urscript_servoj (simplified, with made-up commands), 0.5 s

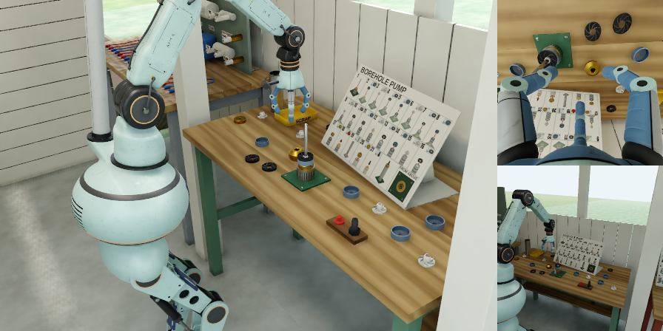R joints 3 21 104 0 47 -61, 464 -27 209, 0 0 -100, 54 84 0, 77, tips 0 -46 146, 40 23 146, -40 23 146. Torso joints 274. Base. Camera -421 -1302 880, 43 76 -49, 86 -52 -6
servoj([0.0558, 0.3641, 1.8219, 0.0075, 0.8188, -1.0572])
rq_move(118)
set_thumb([0.000, -0.046, 0.146])
set_index([0.040, 0.023, 0.146])
set_middle([-0.040, 0.023, 0.146])
set_torso([0.274])
set_base([0.000, 0.000, 0.0000])

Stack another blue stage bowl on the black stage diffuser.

servoj([-0.1548, 0.5085, 1.8113, -0.0276, 0.6852, -0.8229])
rq_move(116)
set_middle([-0.040, 0.024, 0.146])
